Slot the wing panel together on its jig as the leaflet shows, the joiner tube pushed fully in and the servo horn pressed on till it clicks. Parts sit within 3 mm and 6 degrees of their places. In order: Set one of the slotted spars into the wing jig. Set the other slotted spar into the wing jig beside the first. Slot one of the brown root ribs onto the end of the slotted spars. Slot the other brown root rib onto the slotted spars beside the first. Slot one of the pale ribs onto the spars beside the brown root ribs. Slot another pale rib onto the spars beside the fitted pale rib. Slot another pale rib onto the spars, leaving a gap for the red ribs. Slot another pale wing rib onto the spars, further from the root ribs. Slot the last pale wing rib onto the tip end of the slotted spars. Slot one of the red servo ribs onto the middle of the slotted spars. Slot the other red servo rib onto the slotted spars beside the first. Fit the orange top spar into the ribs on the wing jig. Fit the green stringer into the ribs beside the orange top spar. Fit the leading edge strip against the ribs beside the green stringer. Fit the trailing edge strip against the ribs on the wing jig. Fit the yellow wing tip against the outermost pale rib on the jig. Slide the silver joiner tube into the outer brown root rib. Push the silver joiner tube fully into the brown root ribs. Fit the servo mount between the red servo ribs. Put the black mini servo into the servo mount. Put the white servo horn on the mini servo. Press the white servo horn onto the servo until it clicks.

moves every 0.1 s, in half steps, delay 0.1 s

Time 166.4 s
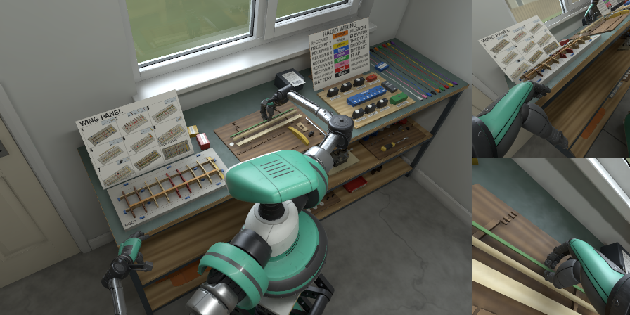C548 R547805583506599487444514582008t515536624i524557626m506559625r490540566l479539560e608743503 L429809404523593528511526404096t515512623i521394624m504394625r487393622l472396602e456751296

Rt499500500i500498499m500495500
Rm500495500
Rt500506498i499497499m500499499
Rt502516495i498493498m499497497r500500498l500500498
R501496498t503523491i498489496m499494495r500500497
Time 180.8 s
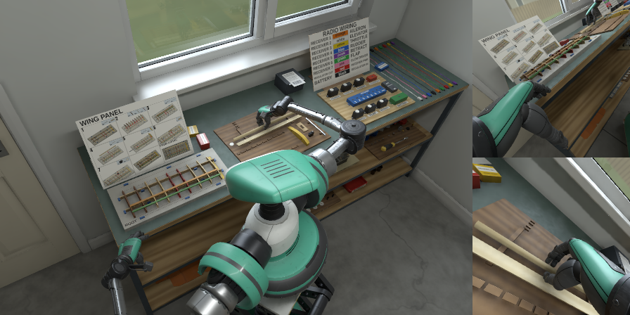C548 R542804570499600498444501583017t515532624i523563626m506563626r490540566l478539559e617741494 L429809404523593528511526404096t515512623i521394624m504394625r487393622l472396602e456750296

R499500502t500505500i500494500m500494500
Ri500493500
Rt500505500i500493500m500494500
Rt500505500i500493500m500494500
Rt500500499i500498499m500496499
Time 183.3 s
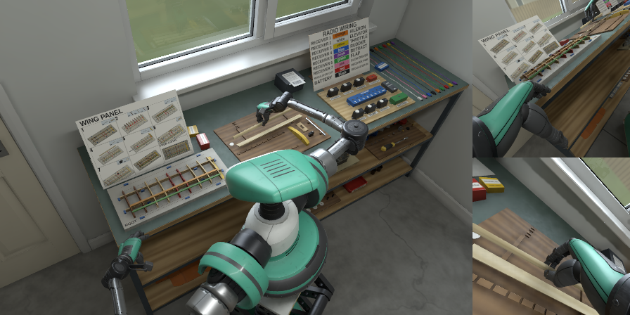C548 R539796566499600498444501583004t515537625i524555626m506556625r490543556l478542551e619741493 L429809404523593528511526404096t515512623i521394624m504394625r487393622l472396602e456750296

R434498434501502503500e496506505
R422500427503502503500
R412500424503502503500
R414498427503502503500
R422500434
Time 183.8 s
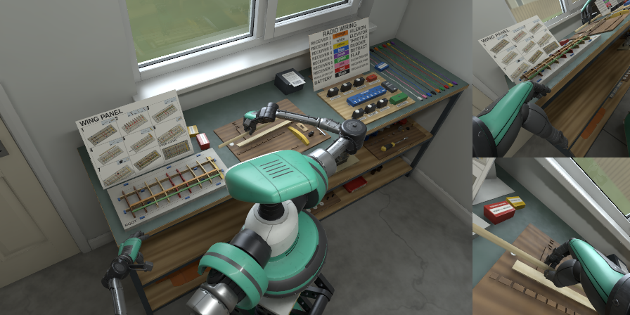C548 R522795549497600502446497584004t515537625i524555626m506556625r490543556l478542551e616741495 L429809404523593528511526404096t515512623i521394624m504394625r487393622l472396602e456751296

R430500441502502501500
R432500442504502501500
R427500436503502503500
R424500428503502503500
R419500422504504501500
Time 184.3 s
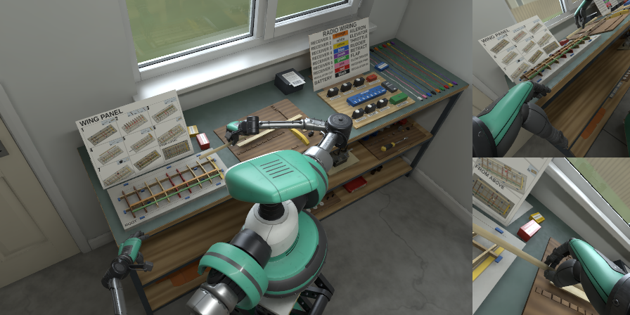C548 R503795531495600505447493585004t515537625i524555626m506556625r490543556l478542551e605743505 L429809404523593528511526404096t515512623i521394624m504394625r487393622l472396602e456751296

R419500418504504501500e406514549
R420500416503502503500
R424500415503502503500
R428502411504502501500
R429500409504502501500e373514516
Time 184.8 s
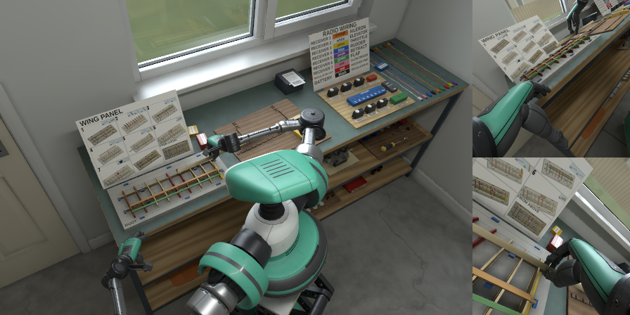C548 R483795510493599508450489586004t515537625i524555626m506556625r490543556l478542551e580747516 L429809404523593528511526404096t515512623i521394624m504394625r487393622l472396602e456751296

R429500407504502501500e370508507
R434500406504502501500
R436498405504504501500
R437500403504504501500
R437500403503502503500e378508456
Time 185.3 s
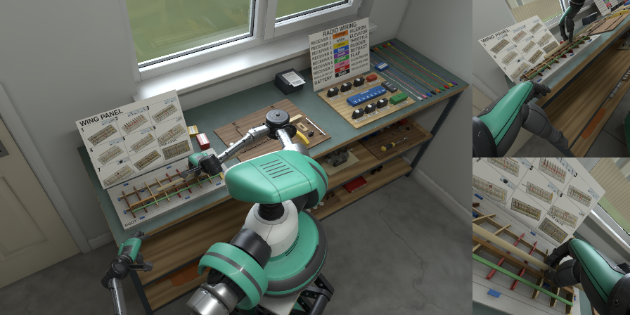C548 R466795485492599512453485587004t515537625i524555626m506556625r490543556l478542551e546751515 L429809404523593528511526404096t515512623i521394624m504394625r487393622l472396602e456751296

R438504406503502503500e385482448
R442506411e395460443
R456512433504500501500e421460453
R472516458502500501500t504518493i498491497m499492496e451470465
R488514481e475480480
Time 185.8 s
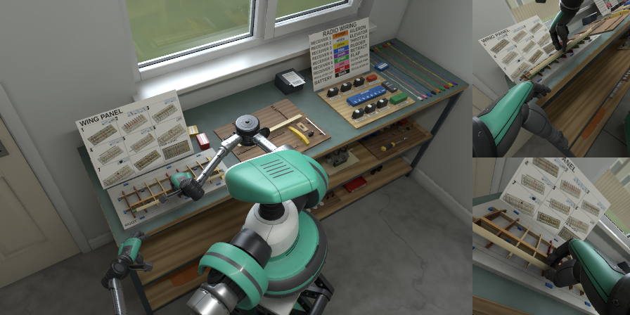C548 R452797462491598516455481587004t515537625i524555626m506556625r490543556l478542551e518746501 L429809404523593528511526404096t515512623i521394624m504394625r487393622l472396602e456751296

R494508492e489484490
hold
hold
hold
hold
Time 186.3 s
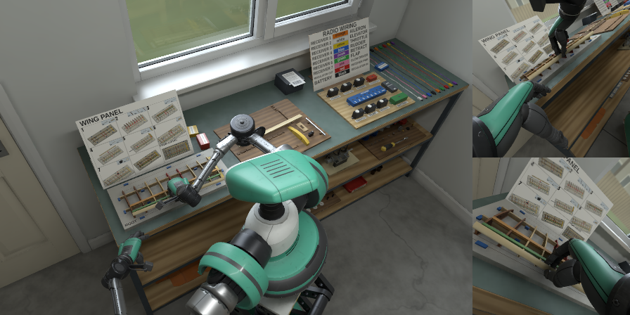C548 R450799459490598516455481587004t515537624i524555626m506556625r490543556l478542551e515743498 L429809404523593528511526404096t515512623i521394624m504394625r487393622l472396602e456751296

hold
hold
hold
R504502495512498508500e490484492
R507506492524494515500e481470483
R510510491527492518500e475466474
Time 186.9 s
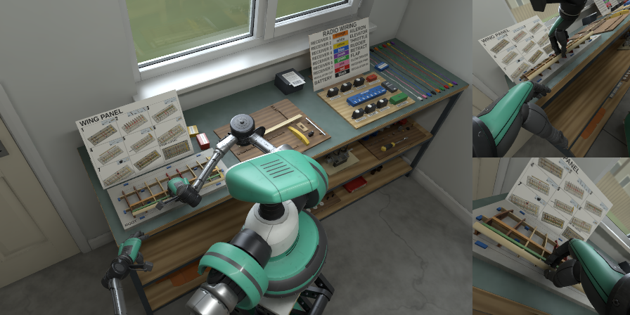C548 R450799459488598519455478586004t515537624i524555626m506556625r490543556l478542551e514742498 L429809404523593528511526404096t515512623i521394624m504394625r487393622l472396602e456751296

R509510493526494516500e473470469
R505514498517496511500e480484478
R499514502
R499510504
Rt501514496i498492497m500494498
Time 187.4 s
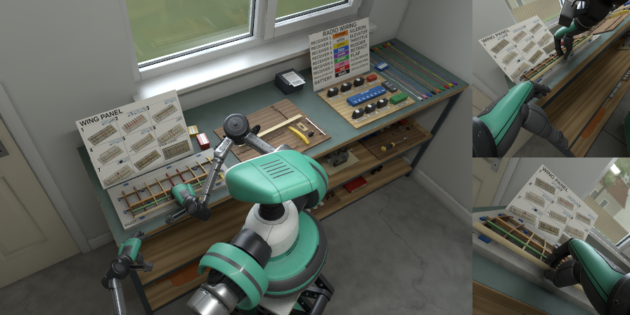C548 R451802459475590535455457578004t515537624i524555626m506556625r490543556l478542551e509736492 L429809404523593528511526404096t515512623i521394624m504394625r487393622l472396602e456751296

Rt500505499i499497499m500498499
Rt500499500i500501500m500501500
Ri500502500
Rt501498500i500502500m500502500
Ri500502500m500502500
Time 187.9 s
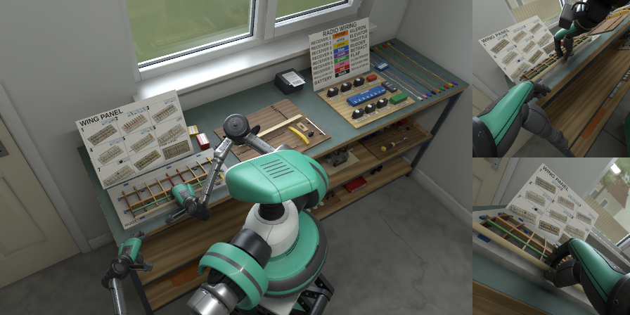C548 R451803459476591535455458579008t515535625i524557626m506557626r490543556l478542551e509737492 L429809404523593528511526404096t515512623i521394624m504394625r487393622l472396602e456751296

Rt500495500i500506500m500505500r500499501l500499501
Rt500494499i500505499r500499502
Rt500493499r500498506l501498505
Rt500494500m500501500r500499504l501499504
Rl501498504
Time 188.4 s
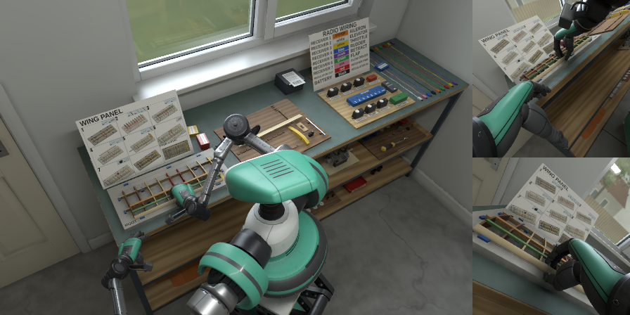C548 R451803459476591535455458579016t515531623i524562625m506562626r490541558l478540553e509737492 L429809404523593528511526404096t515512623i521394624m504394625r487393622l472396602e456751296

R501500498m500501500r500498503l500500504
R501498496i500499500r500498503
R504496495t499496501r500499503
R504494495502500501500t499494501i500502500m500502500r500500502l501500501
R504492495507500505500l501500501
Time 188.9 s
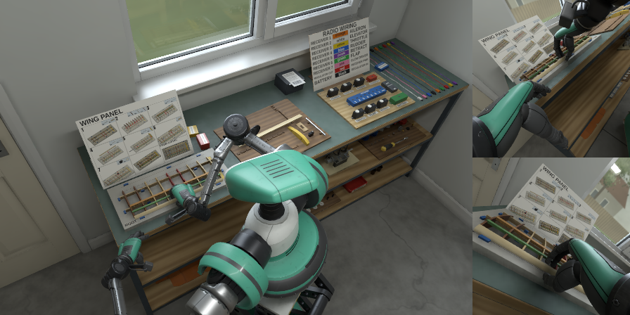C548 R451802458476591534455458579019t515529624i524562625m506563626r490539564l478539559e509737492 L429809404523593528511526404096t515512623i521394624m504394625r487393622l472396602e456751296

R502488494514500507500t500499500i500503500m500503500r500501502
R501488496514500507500t500502500
R501490498513500507500t501503500
R499496504
R495498509
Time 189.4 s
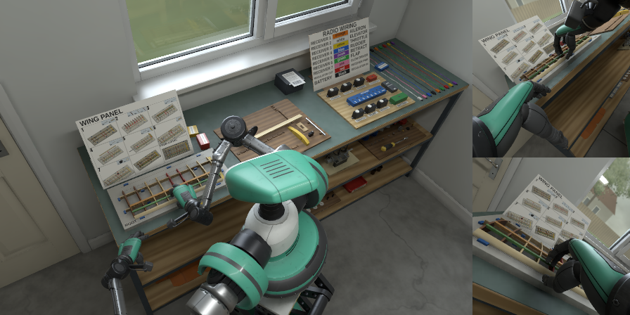C548 R452800458471585543457448574024t515527624i524565625m506566626r490540566l479539560e506736489 L429809404523593528511526404096t515512623i521394624m504394625r487393622l472396602e456751296

R493498514
R493498513
R495500507
hold
hold
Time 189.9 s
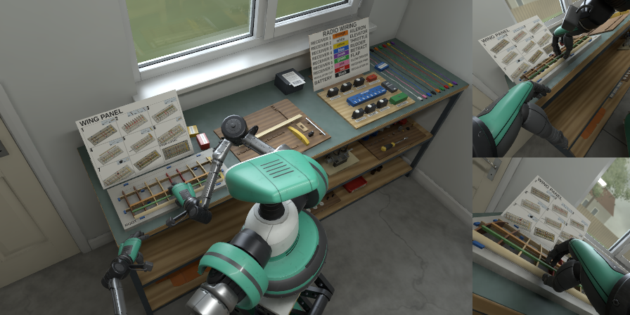C548 R450799460471585544457448574023t515527624i524565625m506566626r490540566l479539560e507736490 L429809404523593528511526404096t515512623i521394624m504394625r487393622l472396602e456751296

hold
R501494503
R499490502
R499482502e504484501
R503478503e506478502
R510474519498500499500e517460511
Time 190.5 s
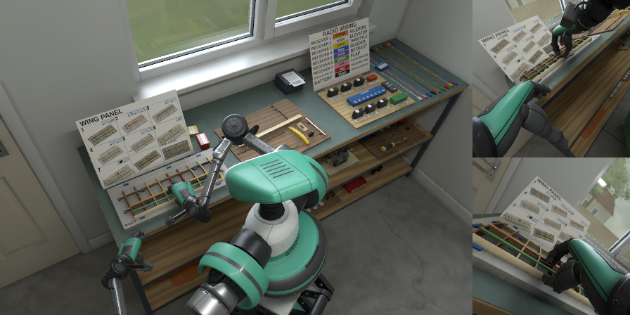C548 R450798460471585544457448574023t515527624i524565625m506566626r490540566l479539560e508734490 L429809404523593528511526404096t515512623i521394624m504394625r487393622l472396602e456751296

R521474542496500499500e537454526
R533480569492500497500e565460549
R544488590491498495500e592468565
R550496598490498492500e609482571
R551498601490498492500e623500567
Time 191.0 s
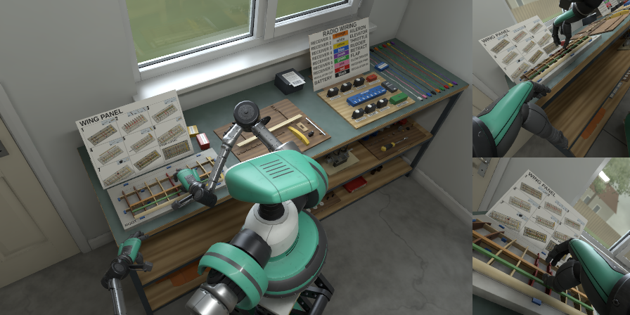C548 R456792474472587540456452576023t515527624i524565625m506566626r490540566l479539560e521725500 L429809404523593528511526404096t515512623i521394624m504394625r487393622l472396602e456751296

R549498600489500494500e628506557
R552498599489500494500
R555498596489498494500e641532533
R560498594491498495500i500501500e648552525
R565498591491500495500e650564507
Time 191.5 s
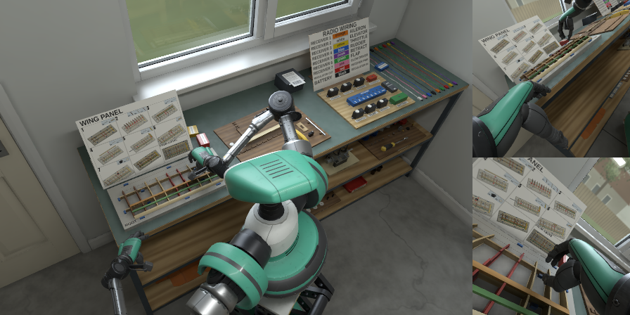C548 R469792500478593530452462579023t515527624i524565625m506566626r490540566l479539560e555727515 L429809404523593528511526404096t515512623i521394624m504394625r487393622l472396602e456751296

R571498587491500495500m500501500
R576498585490500492500
R580498580490498492500t500499500i500501500
R583498576489498494500
R584500573491500495500m500501500
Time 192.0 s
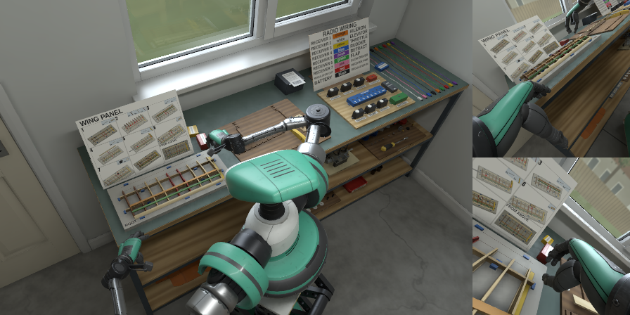C548 R487792522483596521449473582024t515527624i524566625m506567626r490540566l479539560e591741512 L429809404523593528511526404096t515512623i521394624m504394625r487393622l472396602e456751296

R588500568492500493500t500499500e584548443
R590500564490498492500t500499500i500501500m500501500e572552441
R593500561490498492500
R594498559492500493500t500499500i500501500m500501500
R594500557492500493500t500499500
